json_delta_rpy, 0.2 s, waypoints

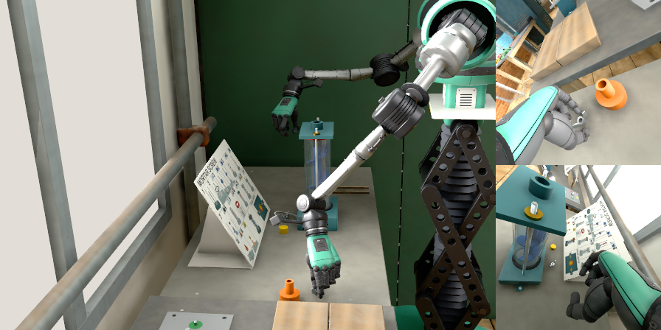R 521 -101 252, -9 3 -100, 36 93 0, 19, tips 17 23 107, 17 70 108, 6 44 74, -10 40 66, -21 39 59. L 346 502 15, 0 0 -100, 41 -91 0, 17, tips 15 -24 124, 15 -69 125, 6 -43 74, -10 -40 66, -21 -39 60. Base. Camera 165 1783 795, 25 -91 -32, -97 -25 -5

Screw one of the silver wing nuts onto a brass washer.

{"right": {"position": {"x": -0.1, "y": 0.1, "z": 0.1}, "thumb": {"thumb_x": 0.0, "thumb_y": -0.1, "thumb_z": 0.5}, "index": {"index_x": 0.2, "index_y": 0.2, "index_z": 0.0}, "middle": {"middle_x": 0.0, "middle_y": 0.4, "middle_z": -0.6}, "ring": {"ring_x": -0.1, "ring_y": 0.1, "ring_z": 0.2}, "little": {"little_x": -0.3, "little_y": 0.0, "little_z": -0.9}}, "left": {"position": {"x": -0.1, "y": -0.4, "z": -0.8}, "grip": 0.13, "thumb": {"thumb_x": 0.0, "thumb_y": -4.0, "thumb_z": 0.0}, "index": {"index_x": 0.0, "index_y": 4.0, "index_z": 0.0}, "middle": {"middle_x": -0.4, "middle_y": 0.0, "middle_z": -0.5}, "ring": {"ring_x": 0.0, "ring_y": 0.0, "ring_z": 0.3}, "little": {"little_x": 0.4, "little_y": 0.0, "little_z": -0.6}}, "base": {"forward": 0.1, "left": 0.0, "turn_left": 0.0}}
